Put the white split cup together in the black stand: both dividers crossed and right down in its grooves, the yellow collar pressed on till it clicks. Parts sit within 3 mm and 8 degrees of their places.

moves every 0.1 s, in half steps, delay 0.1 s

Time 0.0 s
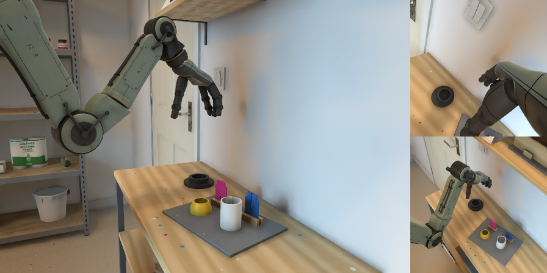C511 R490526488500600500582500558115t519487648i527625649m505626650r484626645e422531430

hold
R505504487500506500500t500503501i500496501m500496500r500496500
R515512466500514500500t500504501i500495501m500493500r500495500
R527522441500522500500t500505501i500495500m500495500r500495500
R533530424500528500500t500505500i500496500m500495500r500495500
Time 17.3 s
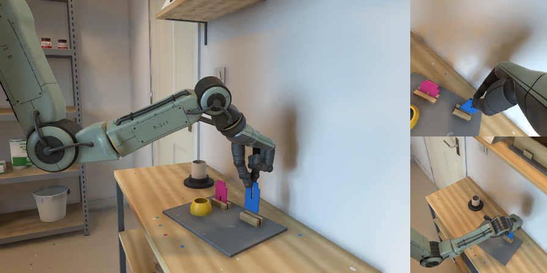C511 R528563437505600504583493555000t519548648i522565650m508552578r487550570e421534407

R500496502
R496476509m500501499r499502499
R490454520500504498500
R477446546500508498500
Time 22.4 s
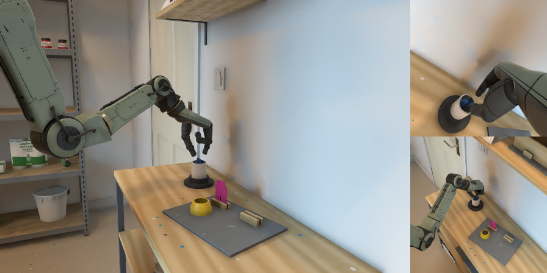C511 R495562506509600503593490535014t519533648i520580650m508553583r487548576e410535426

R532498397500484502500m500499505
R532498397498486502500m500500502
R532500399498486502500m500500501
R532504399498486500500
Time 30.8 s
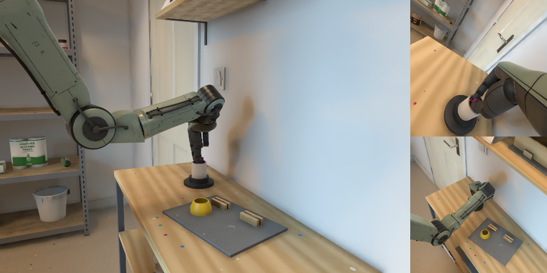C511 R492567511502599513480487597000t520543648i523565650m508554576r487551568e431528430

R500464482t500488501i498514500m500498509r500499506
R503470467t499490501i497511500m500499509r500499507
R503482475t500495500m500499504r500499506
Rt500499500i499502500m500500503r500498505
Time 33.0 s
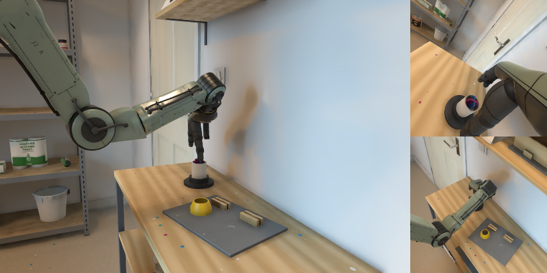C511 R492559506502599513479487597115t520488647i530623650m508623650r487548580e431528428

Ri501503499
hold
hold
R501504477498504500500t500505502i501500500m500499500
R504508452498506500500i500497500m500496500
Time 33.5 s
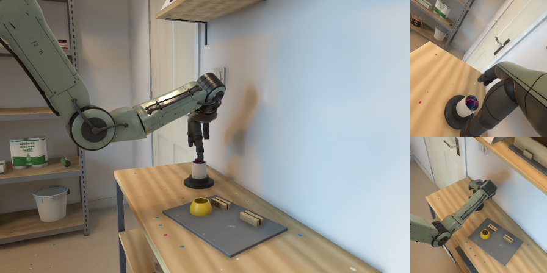C511 R492560503502599512481488598115t520489648i531622650m508625650r487548580e430528427

R506512431496506501500i500497500m500495500
R507514417494508501500i500499499m500496500
R508518411492510502500t500504501i500505499m500501500
R508520409492510502500t499500500i500507498m500499500
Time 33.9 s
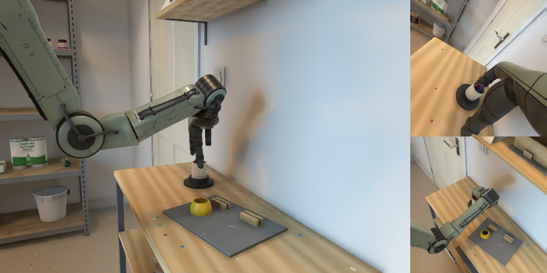C511 R494563484502600509488492599106t520494649i530617652m508621650r487548580e426532420

R507522407492508502500t500499500i500506498m500500499
R507524407492508502500t500505501i500502499m500496500r500500498
R508524409492510502500t500513502i500498500m500494500r500500496
R506526413493510504500t500516503i500498501m500492501
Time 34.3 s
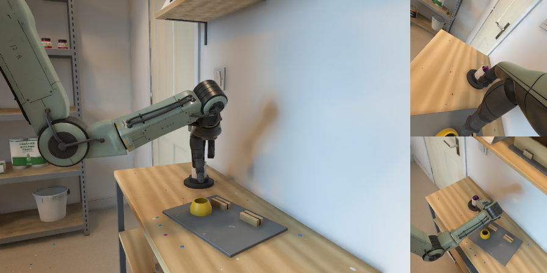C511 R495568466501600505494495600098t519499650i530614652m508617650r487548578e421534413

R507528423492508502500t500493498i501508498m500502500r500500502
R507528435492506502500t500488498i501508498
R503526456494504501500i501504498
R501524475
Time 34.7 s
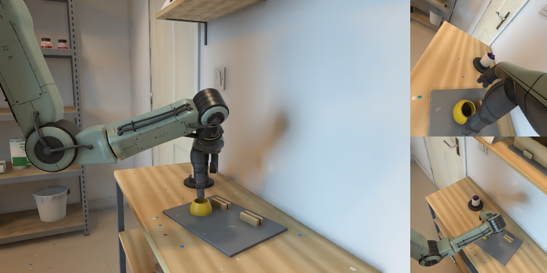C511 R496574451500600501499499600107t519493649i531620651m508619650r487548579e419535409

R500516490i500500499
R501504496
hold
hold
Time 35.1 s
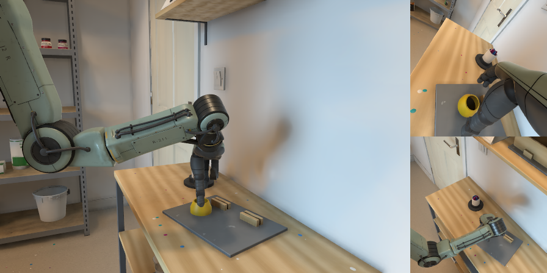C511 R497576450500600500499500600108t519493649i531620650m508619650r487548580e418535408

hold
hold
R500500502
hold
R500500502
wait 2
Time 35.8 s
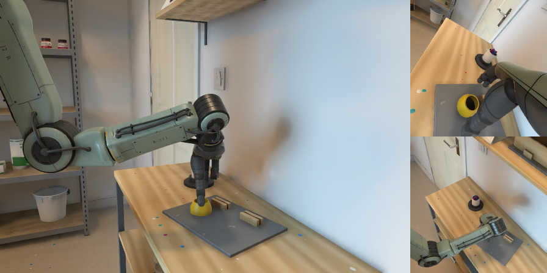C511 R497576450500600500499500600108t519493649i531620650m508619650r487548580e419535409

R498524500i500498500m500498500
R498546500t500504500i500494500m500495500
R498550500t500507500i500492500m500492500
R500538500t500510499i500491500m500490500
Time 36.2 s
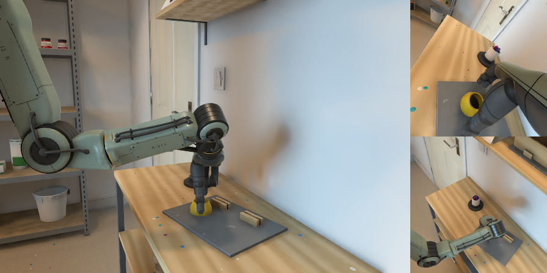C511 R496585450500600500499500600095t519498649i531612650m508613650r487548580e417535409

R500522500t500509499i500490500m500490500
Rt500509500i500489500m500489500
Rt500509500i500489500m500489500
Rt500510500i500490500m500489500
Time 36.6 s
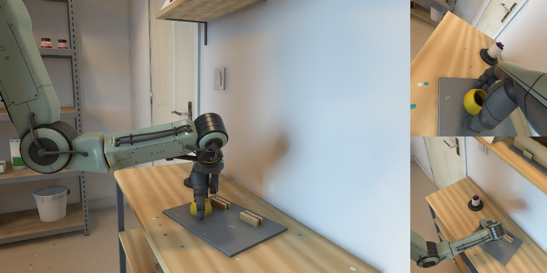C511 R496586450500600500499500600072t519509649i531600650m508600650r487548580e417536408

Rt500510500i500490500m500489500
Rt500510500i500495500m500495500
Rt500509500i500495500m500495500
Rt500504500m500497499
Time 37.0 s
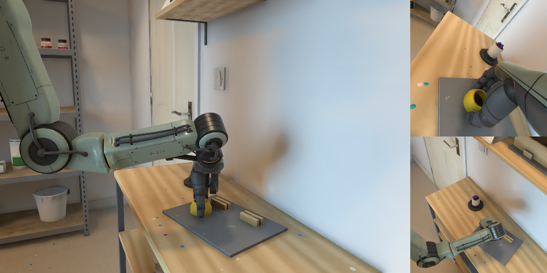C511 R496586450500600500499500600055t519518649i531592650m508592650r487548580e417536408

Rt501516497i499490498m500490497r500500497
R500498500t502529494i498485497m500485495r500500496
R500492500t503531493i498485497m500485496
R500482500t502532493i498482497m499483496r500500497
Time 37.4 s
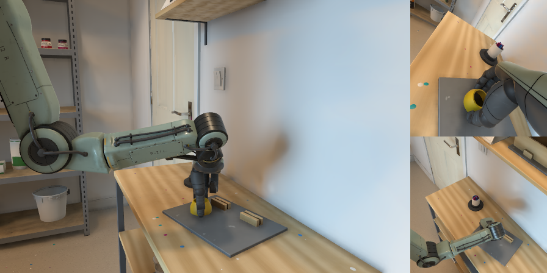C511 R496586450500600500499500600052t520519649i531590650m508590649r487548576e417536408

R500468500t502530494i499483497r500500497
R500460500t502528494i499484497m500485496r500500497
R500472500t501526495i499487498m500487497r500501497
Rt501523496i498489498m500489497r500501497
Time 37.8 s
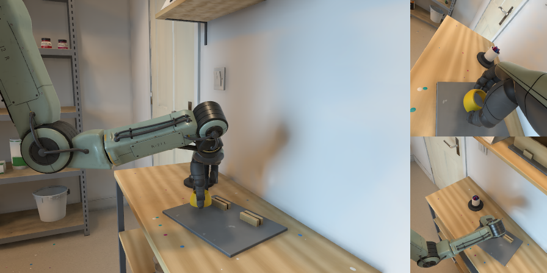C511 R496579450500600500499500600052t520518649i531589650m508589650r487549572e418535409

Rt501520496i498490498m500490497r500501497
Rt501518497r500501497
R500496500500502500500t500517498i499491499m500491498
R501474504500508500500t501519498r500501498
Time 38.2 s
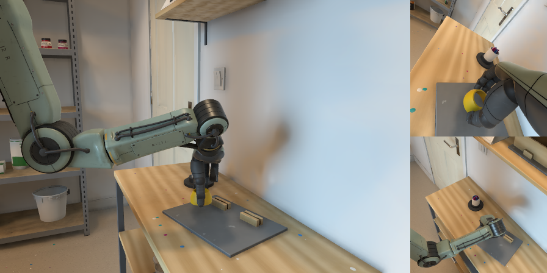C511 R496578450500600500500500600052t520518649i531589650m508589650r487550568e418535409

R499450515500516500500t501521497i499490499m500490498r500502499
R498434539500522500500i499490498
R497434564500526500500t501519497m500490497
R497448586500530500500i499491498m500491497
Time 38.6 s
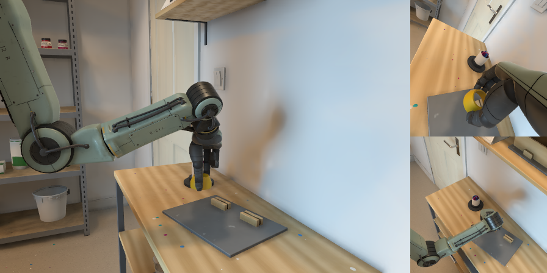C511 R496564461500600500519500598052t520518649i531589650m508589650r487552567e417535411

R496466601500532500500
R496480607500530500500
R496490609502530500500
R496498609502530500500
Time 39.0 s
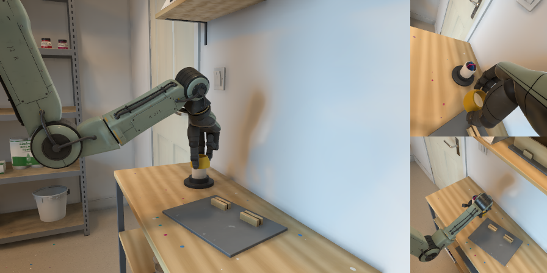C511 R495560485499600499542501591052t520518649i531589650m508589650r487552567e417535418

R494502608502530500500t501521497i499490499m500490498
R495504605502530498500
R496506599502528498500
R496510580502520498500t500519497
